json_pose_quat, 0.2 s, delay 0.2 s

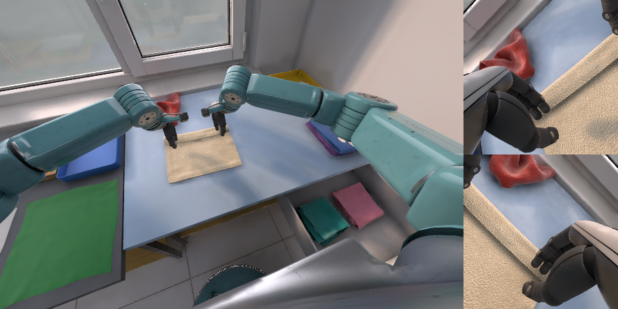R 614 -132 764, -16 5 -99, 99 5 -15, 23, tips 15 28 124, 21 66 126, 4 66 125. L 616 34 765, -16 -4 -99, -99 5 16, 23, tips 15 -28 124, 21 -66 125, 4 -66 125. Base. Head -20 54. Camera 203 -25 1204, 55 -20 -81, -34 -94 0
{"right": {"position": [0.614, -0.132, 0.764], "rotation": [0.074, -0.689, -0.720, 0.036], "gripper": 0.023, "thumb": [0.015, 0.028, 0.124], "index": [0.021, 0.066, 0.126], "middle": [0.004, 0.066, 0.125]}, "left": {"position": [0.616, 0.034, 0.765], "rotation": [0.072, 0.686, -0.723, -0.039], "gripper": 0.023, "thumb": [0.015, -0.028, 0.124], "index": [0.021, -0.066, 0.125], "middle": [0.004, -0.066, 0.125]}, "base": [0.000, 0.000, 0.000], "head": [-0.351, 0.951]}

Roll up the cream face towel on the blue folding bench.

{"right": {"position": [0.643, -0.131, 0.762], "rotation": [0.070, -0.698, -0.712, 0.034], "gripper": 0.022, "thumb": [0.015, 0.029, 0.124], "middle": [0.004, 0.066, 0.126]}, "left": {"position": [0.647, 0.034, 0.764], "rotation": [0.068, 0.675, -0.734, -0.034], "gripper": 0.021, "thumb": [0.015, -0.028, 0.125], "index": [0.021, -0.065, 0.126], "middle": [0.004, -0.066, 0.126]}}
